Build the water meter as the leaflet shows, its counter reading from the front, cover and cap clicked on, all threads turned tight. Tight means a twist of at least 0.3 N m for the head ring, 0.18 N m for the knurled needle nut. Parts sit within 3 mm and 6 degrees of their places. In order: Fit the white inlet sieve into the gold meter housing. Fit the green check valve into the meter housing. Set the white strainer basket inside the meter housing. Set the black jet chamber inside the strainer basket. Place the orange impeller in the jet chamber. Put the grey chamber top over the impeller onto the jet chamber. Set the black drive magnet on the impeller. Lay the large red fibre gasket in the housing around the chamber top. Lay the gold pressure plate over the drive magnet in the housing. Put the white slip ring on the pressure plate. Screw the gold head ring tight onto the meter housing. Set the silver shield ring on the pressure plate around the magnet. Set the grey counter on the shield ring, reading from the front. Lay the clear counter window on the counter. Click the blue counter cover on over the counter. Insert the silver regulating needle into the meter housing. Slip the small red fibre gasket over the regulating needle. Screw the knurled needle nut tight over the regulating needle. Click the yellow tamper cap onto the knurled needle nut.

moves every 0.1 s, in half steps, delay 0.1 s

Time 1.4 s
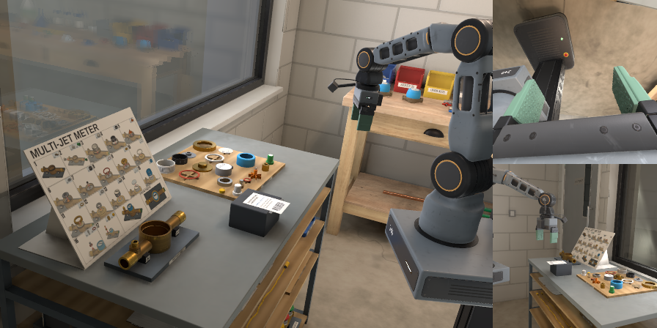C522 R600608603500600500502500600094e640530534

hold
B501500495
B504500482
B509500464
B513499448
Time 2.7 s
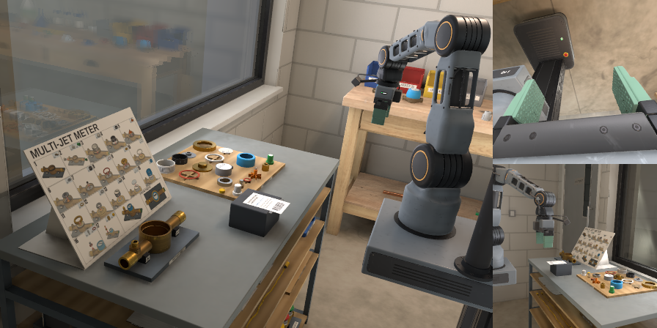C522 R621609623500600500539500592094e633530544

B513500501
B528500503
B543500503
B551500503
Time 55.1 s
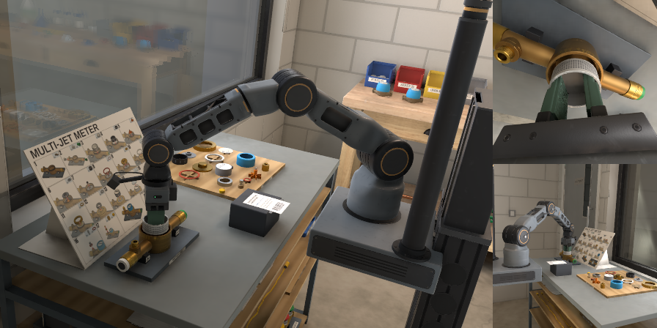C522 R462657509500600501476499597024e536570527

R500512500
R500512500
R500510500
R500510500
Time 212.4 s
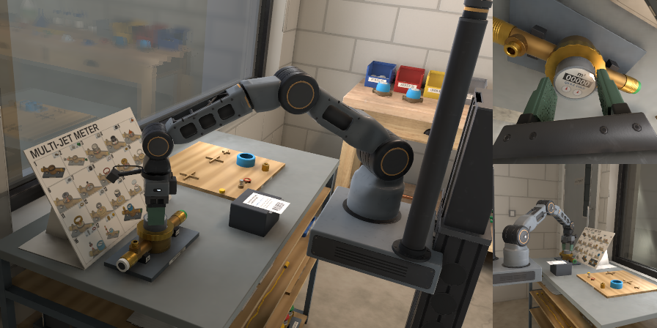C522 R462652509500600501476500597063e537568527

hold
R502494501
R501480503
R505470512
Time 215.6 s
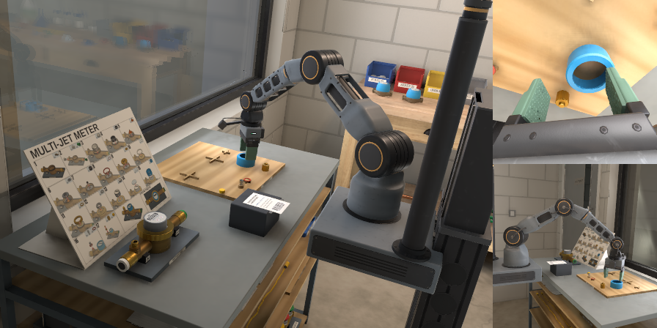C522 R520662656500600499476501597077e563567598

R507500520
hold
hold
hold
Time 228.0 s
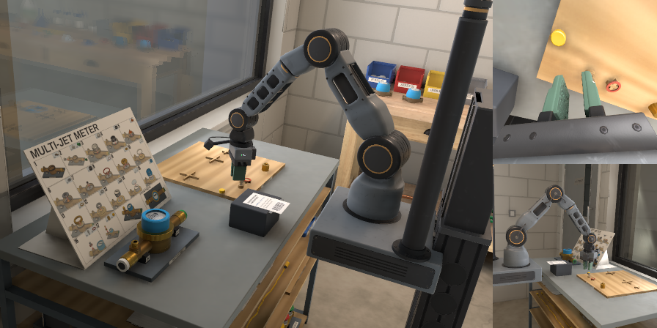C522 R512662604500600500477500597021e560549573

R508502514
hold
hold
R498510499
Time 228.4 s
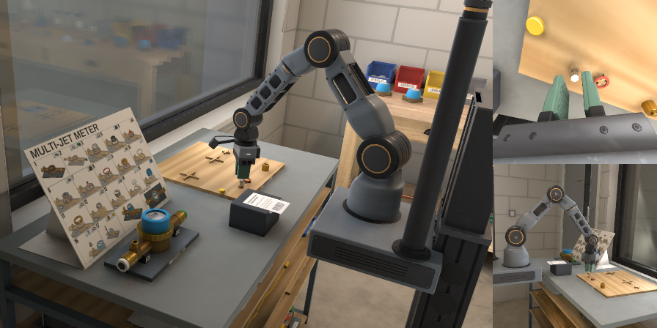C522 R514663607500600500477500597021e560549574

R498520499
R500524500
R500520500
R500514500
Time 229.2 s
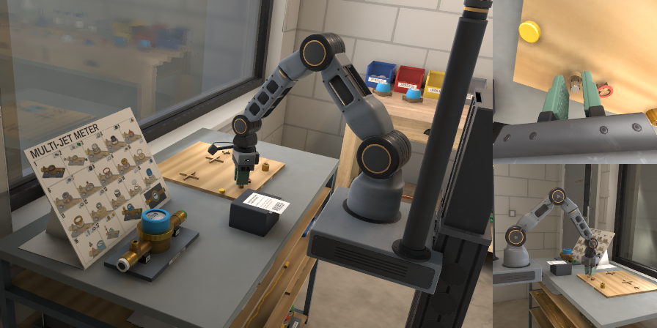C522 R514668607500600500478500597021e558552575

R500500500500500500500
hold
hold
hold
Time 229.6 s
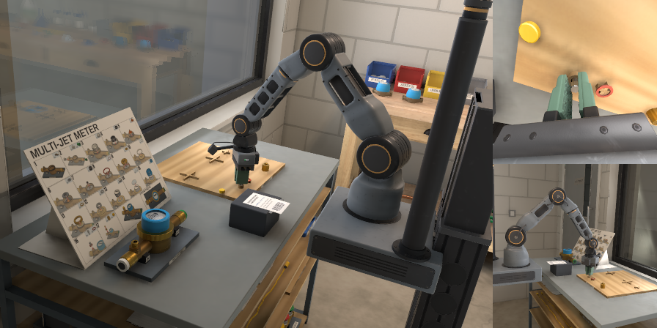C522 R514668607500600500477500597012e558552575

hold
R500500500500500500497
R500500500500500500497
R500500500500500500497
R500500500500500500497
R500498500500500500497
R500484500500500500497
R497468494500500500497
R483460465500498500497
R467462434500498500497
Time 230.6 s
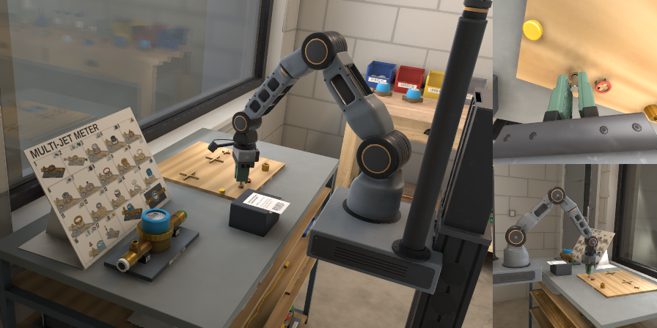C522 R513663605500600500477500597012e560549572

R456470412500498500497
R453478406500498500497
R452480403498498499497
R451480402498496499497
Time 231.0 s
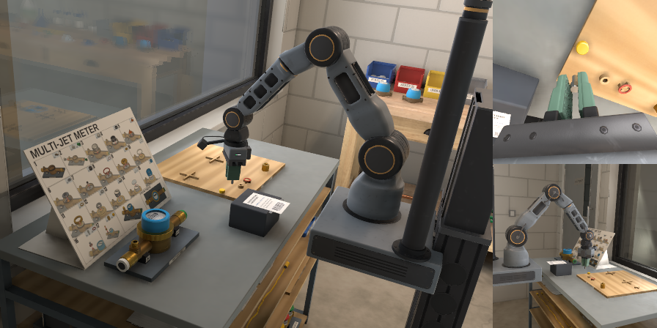C522 R504657587501600501476499597012e558546561

R451480402499496502497
R450480404499498502497
R451480402500498500497
R451482402500498500497
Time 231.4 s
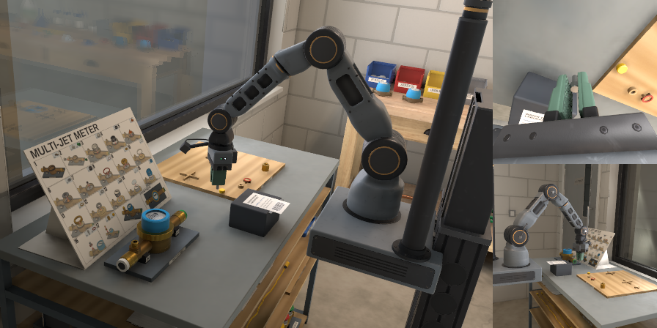C522 R493653566500600501474500596012e555546552

R451482402498496499497
R451480405497496501497
R450480404
R451480402500498500497
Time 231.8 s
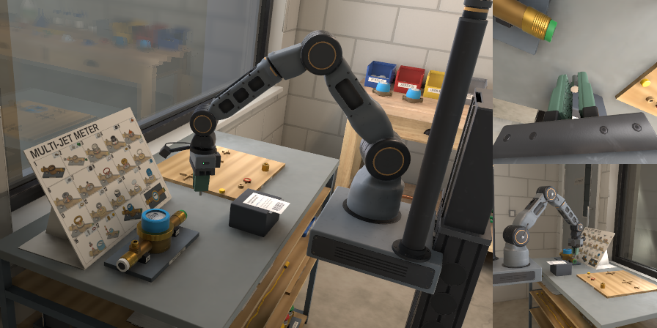C522 R482649545500600500471500596012e551549543

R451480402500498500497
R450480404499496502497
R451480405499496502497
R452480403500498500497
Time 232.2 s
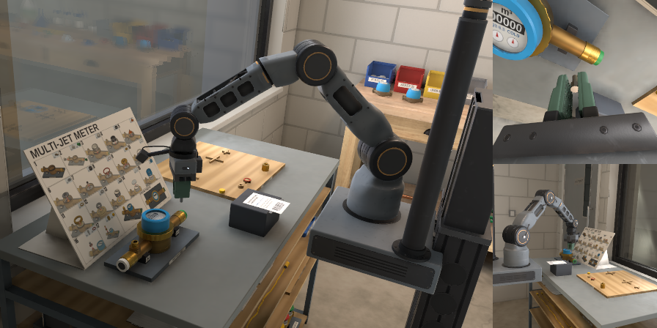C522 R472644524500600501469500595012e545555534

R452480403500498500497
R450482404499496502497
R450482404497496501497
R450488406498498499497
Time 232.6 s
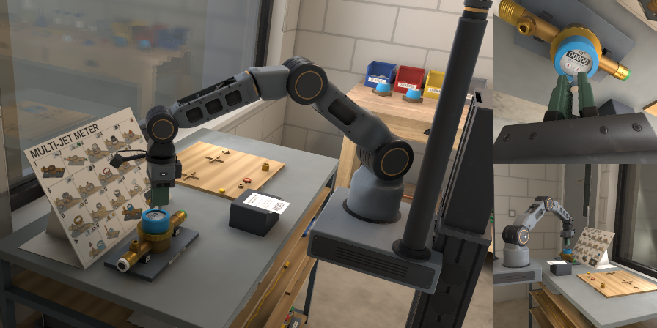C522 R460640501500600501467500594012e538568524

R459520423500498500500
R472554444499496502497
R485558470499496502497
R493544492499498502497
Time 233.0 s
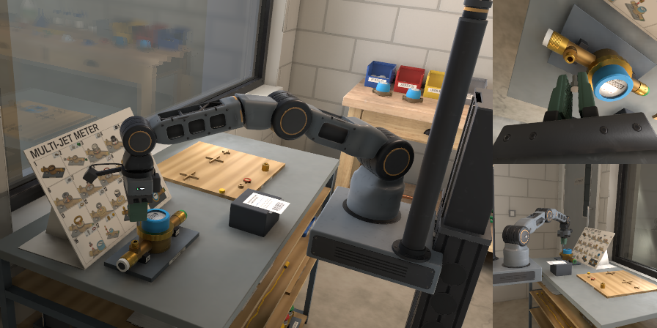C522 R454647489501600501465500594012e532586517

R497522501499500502497
R499508502500500500497
R500500500500500500497
R500500500500500500497
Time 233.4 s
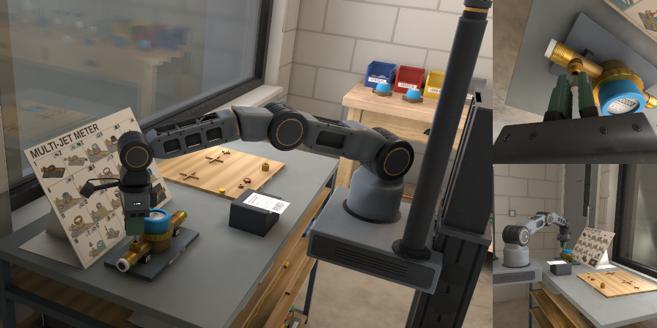C522 R453651489501600501465500594012e532587517

R500500500499500502497
R499504502500500500497
R499508502500500500497
R500512500500500500497
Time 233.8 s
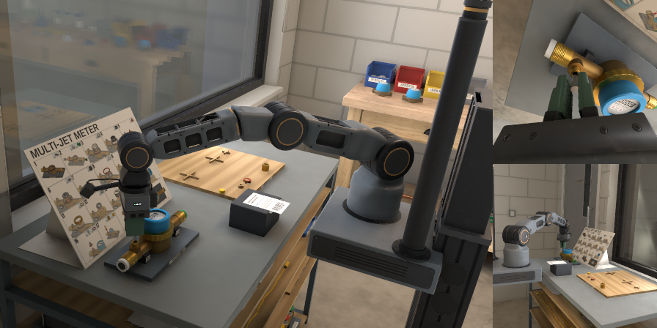C522 R453652489500600500465500594012e532588517

R500510500500500500497
R500510500500500500497
R500512500
R500516500
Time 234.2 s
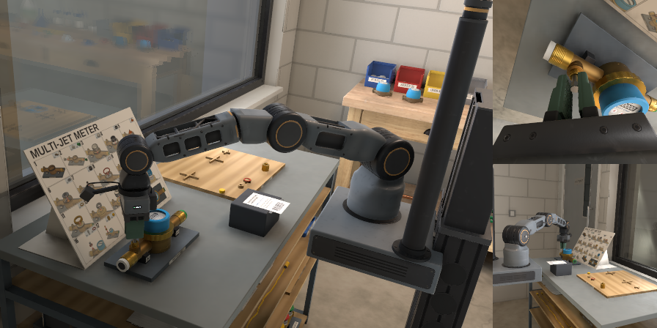C522 R453654489500600500465500594012e532589517

R500512500
R500510500
R500512500
R500508500500500500497
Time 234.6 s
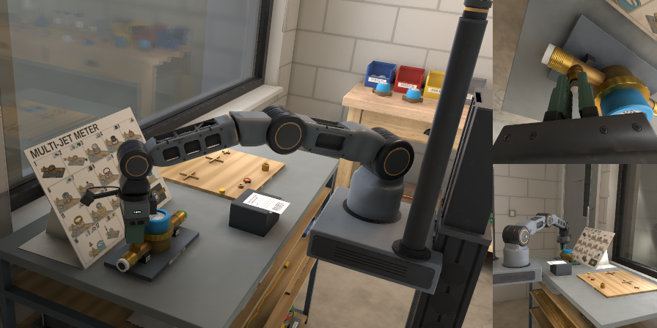C522 R453657489500600500465500594012e531590517

hold
hold
hold
R500502500500500500497
hold
hold
R500502500500500500506
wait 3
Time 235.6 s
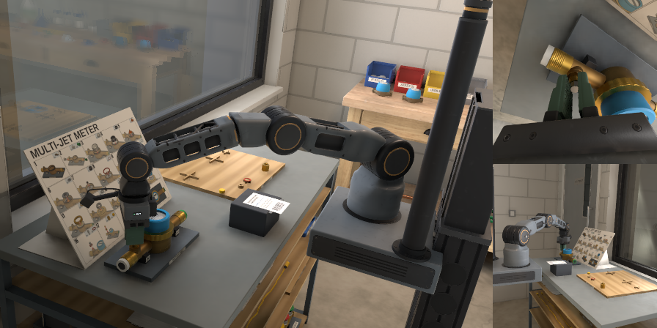C522 R453657489500600501465499594015e531590517

hold
hold
R500492500
R500478500
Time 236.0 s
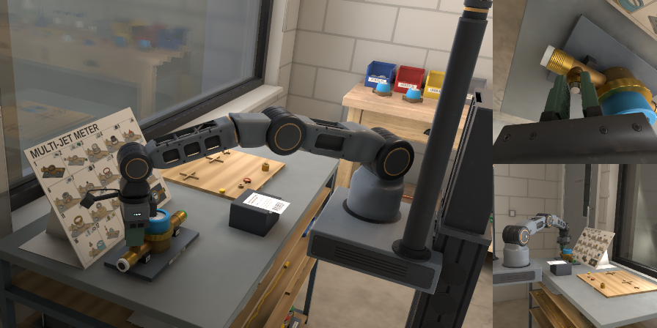C522 R453657489500600501465500594018e532590517

R501456505
R505432515
R516428532500500500517
R531458562
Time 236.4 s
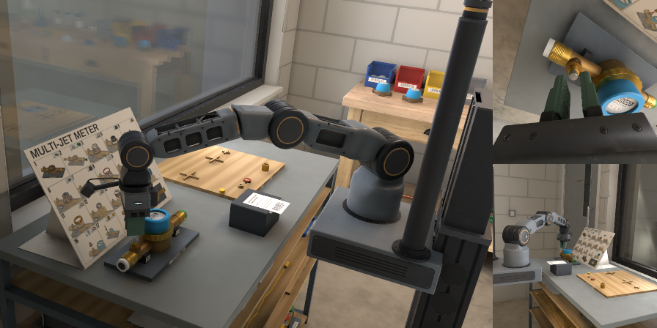C522 R454646490500600500465500594018e534580519

R543492585
R549512595
R550518596500502500500
R550520596
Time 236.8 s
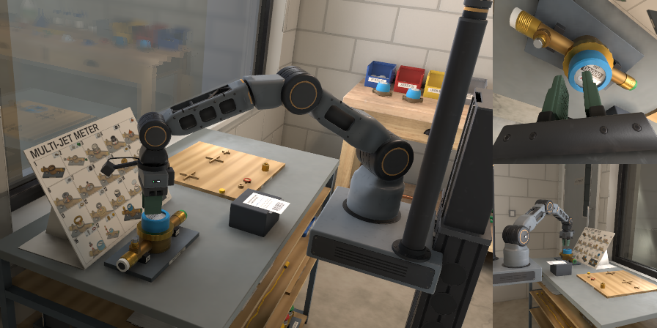C522 R463645508500600500465500594031e541562529

R549520598
R548520597
R548520597
R550520596
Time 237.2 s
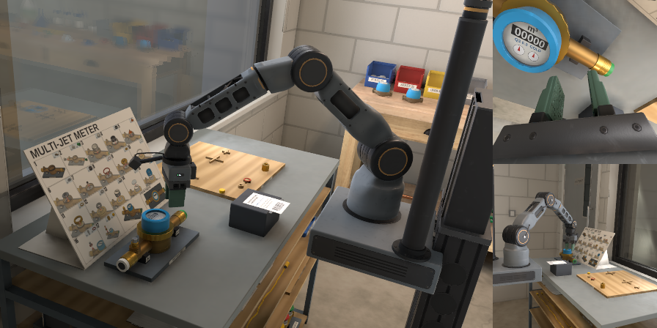C522 R473649529500600500466500594035e547553538

R550520596
R548520597501502498500
R548520597
R548520597
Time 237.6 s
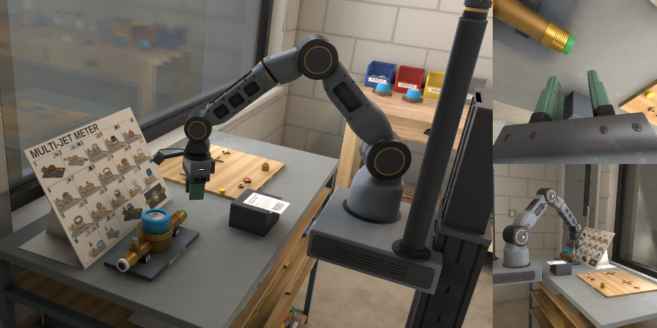C522 R484653550500600500466500594035e551549547

R548518597
R548518597
R549518595
R549520595
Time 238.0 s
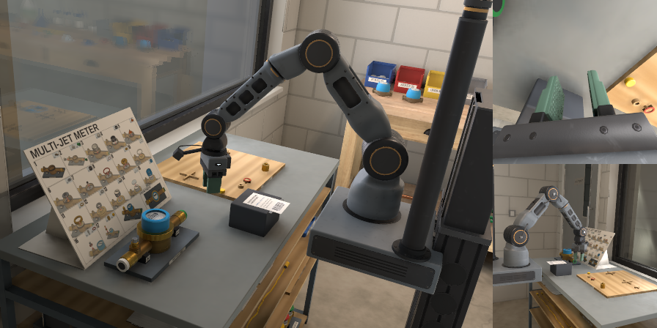C522 R495657570500600500467500594035e554547557

R548520597
R548520597500502500500
R549518598
R548518597
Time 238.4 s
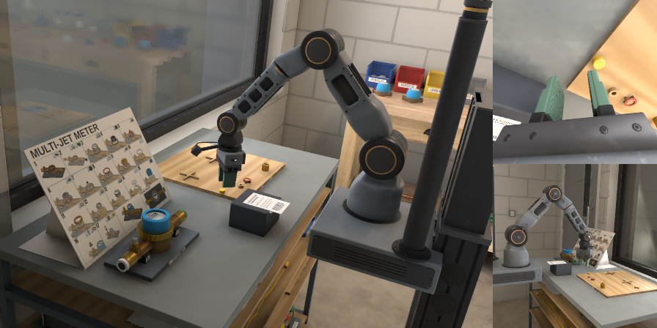C522 R505661591500600499467501594035e557548567

R546518596
R545518593
R543516585
R533512563
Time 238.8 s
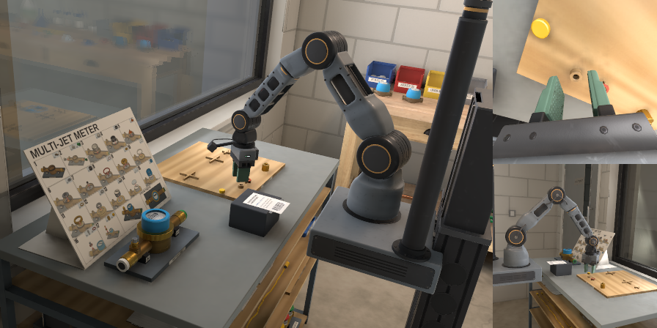C522 R515665611500600499467501595035e560551578

R519508539
R507504516
hold
hold
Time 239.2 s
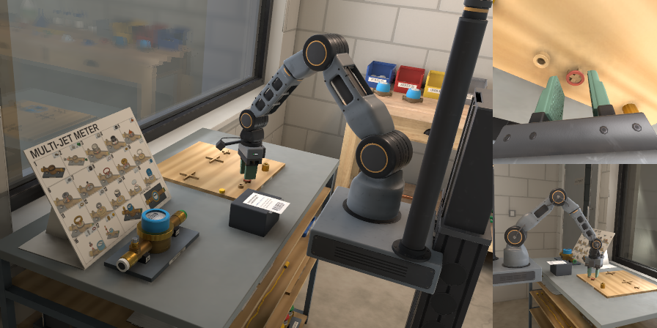C522 R519667618500600499467501595035e561553581

hold
hold
R500506500
R500514500
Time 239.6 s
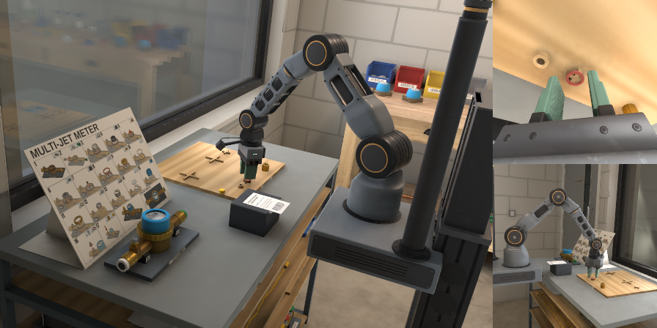C522 R519667618500600500467500594035e561553581

R500518500
R499516502
hold
hold
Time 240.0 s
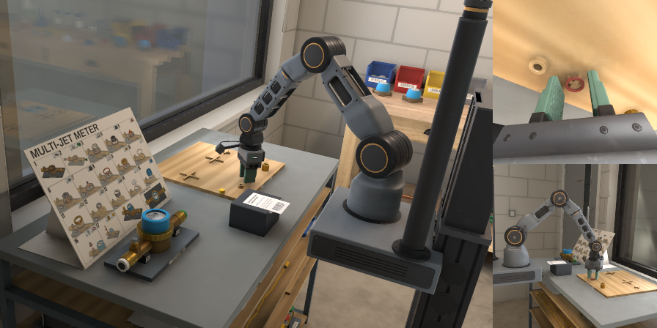C522 R519670618500600500467500595035e560555582

R501500498
R501500498500500500486
R500500500
hold
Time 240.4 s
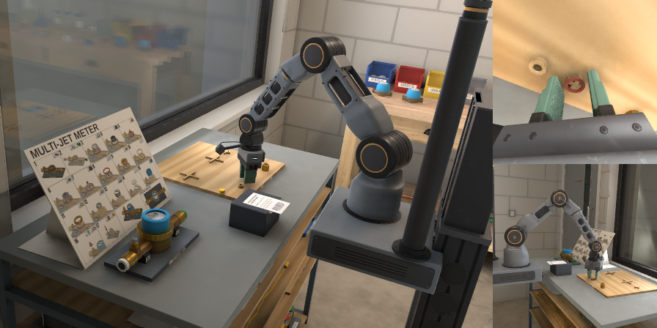C522 R519670618500600500467500595035e560555582

hold
hold
hold
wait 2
R498486496
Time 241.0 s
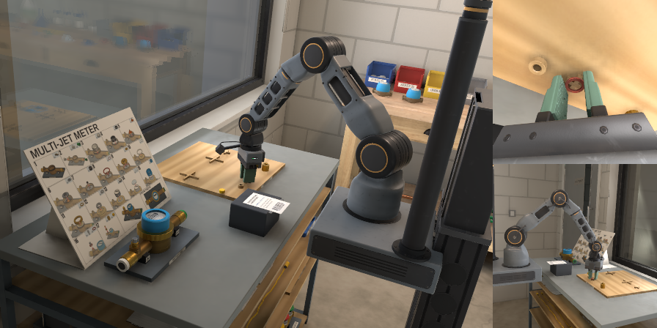C522 R519670618500600500467500595025e560555582

R494474487
R480472456
R463478425
R454482408
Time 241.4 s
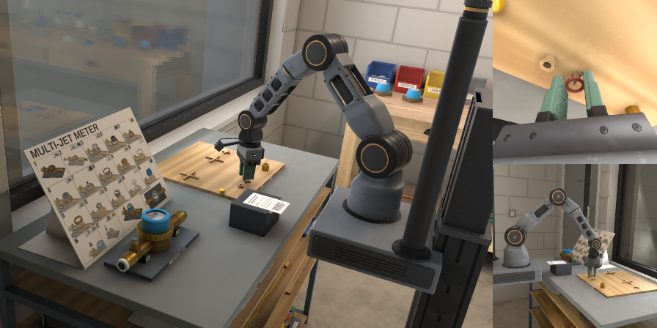C522 R516666612500600500467500595025e559551576

R453480406
R454480404
R452482403
R452482403
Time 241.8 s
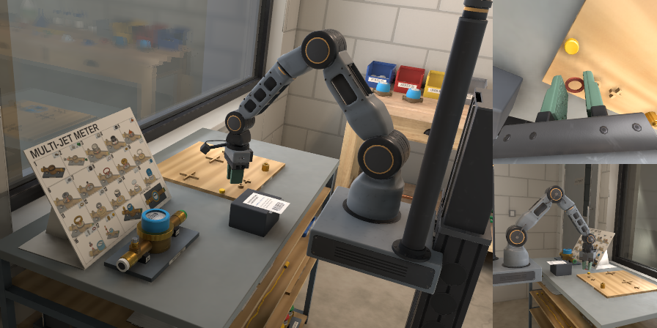C522 R504661589500600500467500595025e557548565

R451480405
R451480405500498500500
R451482405
R451482405
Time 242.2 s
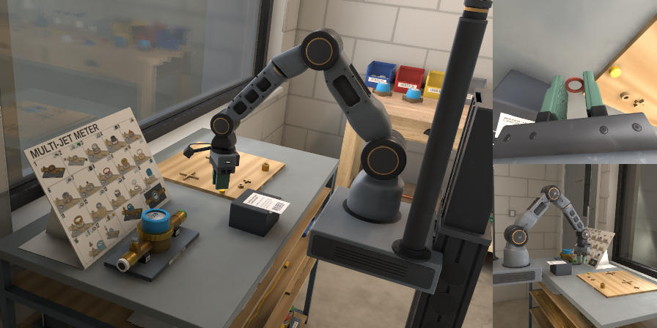C522 R495657571500600501467499594025e554548555

R452482403
R452480403
R451480405
R453482406
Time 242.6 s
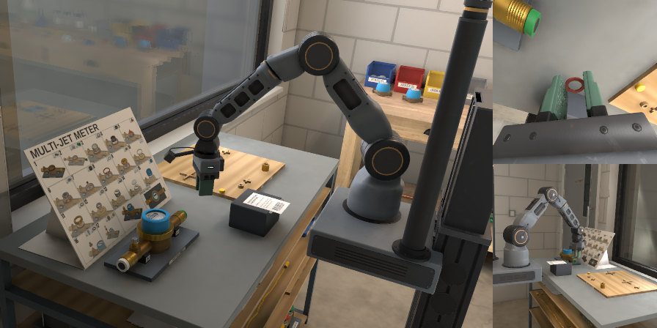C522 R485653551500600501467499594025e550550545

R453482406
R451482405
R451480405
R453480406499498502500
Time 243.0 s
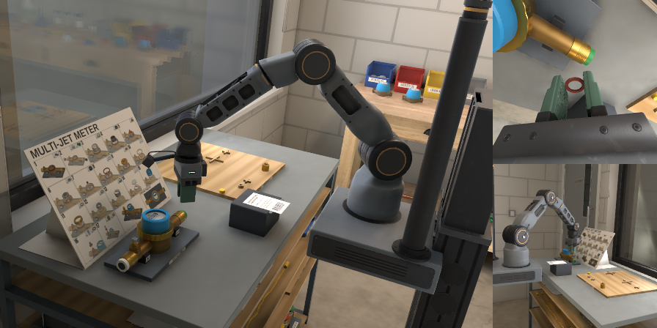C522 R474650530501600501467499594025e545555536

R454480404
R452482403
R451482405
R451482405
